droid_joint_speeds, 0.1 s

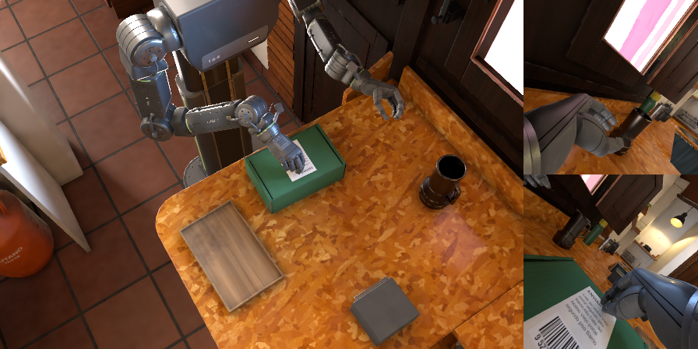R joints -4 10 -46 126 -30 -66 35, 409 9 102, 40 8 -91, 89 20 41, 0, tips 13 37 104, 20 44 105, 5 42 106, -8 35 49, -18 34 44. L joints -28 23 -1 134 -36 -42 137, 441 288 170, 91 -34 -25, -35 -94 -1, 20, tips 12 -23 105, 18 -56 105, 3 -55 105, -10 -56 102, -23 -58 91. Torso joints 864. Base. Camera 938 -367 1307, -42 21 -89, 52 85 -5

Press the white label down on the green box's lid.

[0.01, 0.00, 0.02, -0.02, 0.02, 0.02, 0.00, 1.00, 0.000, 0.000, 0.000, 0.000, 0.000, 0.000, 0.000, 0.000, 0.000, 0.000, -0.009, 0.016, 0.000, 0.000, 0.000, 0.01, 0.00, -0.01, -0.01, 0.00, -0.01, -0.01, 0.75, 0.000, 0.000, 0.000, 0.000, 0.000, 0.000, 0.000, 0.000, 0.000, 0.000, 0.000, 0.000, 0.000, 0.000, 0.000, 0.000, 0.000, 0.000, 0.00]
